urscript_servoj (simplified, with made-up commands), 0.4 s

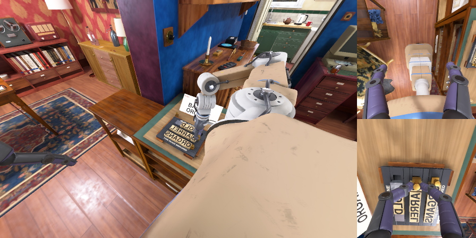R joints 88 97 -107 134 -75 -14 36, 176 -465 83, 1 0 -100, 1 100 0, 10, tips 0 -13 146, 0 13 146. L joints 132 -6 -102 83 -79 43 -91, 346 30 338, 0 0 -100, 0 -100 0, 126, tips 0 75 146, 0 -74 147. Torso joints 539. Base. Head -58 45. Camera 61 -72 610, 37 -60 -71, -85 -53 0
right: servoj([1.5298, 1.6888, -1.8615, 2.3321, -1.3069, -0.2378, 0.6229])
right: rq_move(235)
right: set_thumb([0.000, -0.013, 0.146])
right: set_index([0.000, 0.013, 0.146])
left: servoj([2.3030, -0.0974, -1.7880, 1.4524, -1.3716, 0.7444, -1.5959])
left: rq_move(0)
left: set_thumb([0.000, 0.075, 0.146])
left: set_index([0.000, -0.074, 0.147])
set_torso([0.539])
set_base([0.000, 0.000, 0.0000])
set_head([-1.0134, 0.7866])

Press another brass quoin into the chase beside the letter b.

right: servoj([1.4911, 1.6630, -1.9051, 2.2828, -1.2273, -0.2743, 0.5877])
right: rq_move(255)
right: set_thumb([0.000, -0.005, 0.142])
right: set_index([0.000, 0.000, 0.141])
left: servoj([2.3031, -0.0963, -1.7874, 1.4540, -1.3717, 0.7439, -1.5952])
set_base([0.000, 0.000, 0.0001])
